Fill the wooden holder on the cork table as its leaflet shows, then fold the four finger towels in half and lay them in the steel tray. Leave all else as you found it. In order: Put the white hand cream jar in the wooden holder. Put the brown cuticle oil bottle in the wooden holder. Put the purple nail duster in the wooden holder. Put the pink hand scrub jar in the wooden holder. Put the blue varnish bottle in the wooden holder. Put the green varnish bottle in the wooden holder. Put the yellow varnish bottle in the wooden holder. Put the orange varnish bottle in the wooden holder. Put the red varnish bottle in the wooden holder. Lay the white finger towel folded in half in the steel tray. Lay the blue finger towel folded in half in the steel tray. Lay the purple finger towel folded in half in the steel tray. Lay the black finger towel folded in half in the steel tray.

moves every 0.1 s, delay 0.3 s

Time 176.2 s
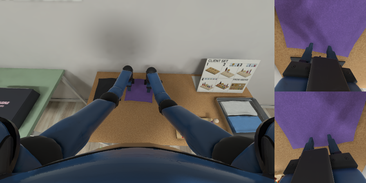C558 R526703383500600499508500600049e542630306 L482703387500600499492499400048e464622312 E500558

R500500500
hold
hold
R500500500 L500501500
R500501500 L500503500
L500503500
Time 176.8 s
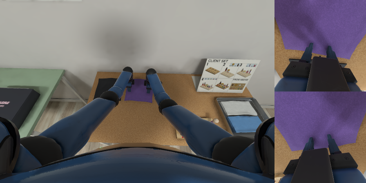C558 R526705383500600500508500600049e542629306 L482705387500600500492500400048e464621313 E500558

R500501500 L500503500
L500504500
R500501500
R500502500
R500502500500500500492 L500504500500500500492
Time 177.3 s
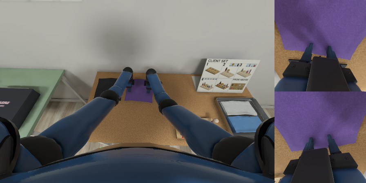C558 R526705383500600500508500600049e542629307 L482706387500600500492500400048e464619315 E500558

R500502500
hold
L500504499
R500503501
hold
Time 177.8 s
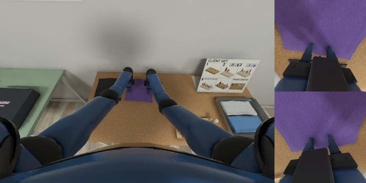C558 R526705384500600501508499600049e542629307 L482706388500600500492500400042e464619315 E500558

L500505499
R500502501
L500505499
R500503501
R500503501500500500490 L500505499500500500490
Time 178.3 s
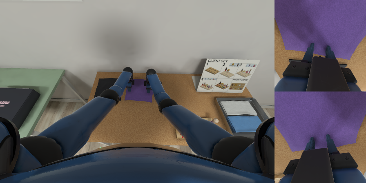C558 R526706384500600500508500600041e542629308 L482706388500600500492500400042e464619315 E500558

hold
hold
hold
R500504501
hold
R500503501500500500492 L500506499499500500490
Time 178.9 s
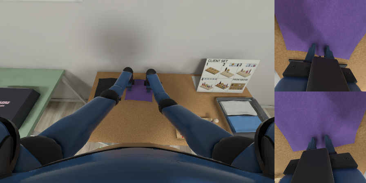C558 R526706384500600500508500600032e542629308 L483706388500600501492501400033e464619315 E500558

hold
R501504501500500500490 L499505499500500500490
hold
R500504500499500500492 L499505499499500500492
hold
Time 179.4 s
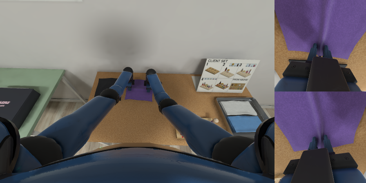C558 R526706384500600500508500600017e542629308 L483706388500600501492501400016e464619315 E500558

R501503500500500500495
R501503500500500500495
hold
hold
L499504499
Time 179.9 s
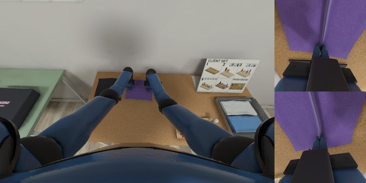C558 R526706384500600500508500600005e542629308 L483706388500600500492500400009e464618316 E500558

hold
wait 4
L500505499
hold
hold
hold
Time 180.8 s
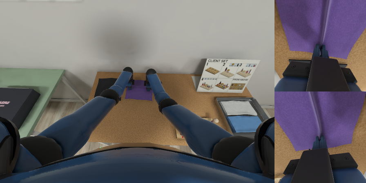C558 R526706384500600500508500600005e542629308 L483706388500600500492500400008e464619315 E500558

L499504499
hold
hold
hold
hold
L500505499
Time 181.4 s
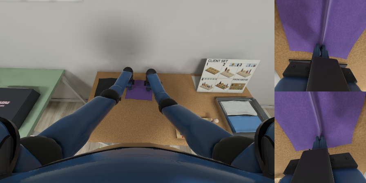C558 R526706384500600500508500600005e542629308 L483706388500600500492500400008e464619315 E500558

hold
hold
R500503500
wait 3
L499504499
hold
hold
L500505499
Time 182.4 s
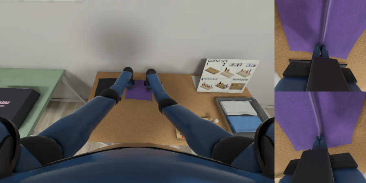C558 R526706384500600500508500600005e542628308 L483706388500600500492500400008e464618316 E500558

hold
hold
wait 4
L499504499
hold
hold
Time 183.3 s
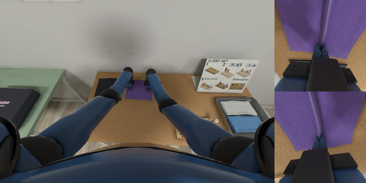C558 R526706384500600500508500600005e542628308 L483706388500600500492500400008e464618316 E500558

L500505499
hold
R501504500
hold
hold
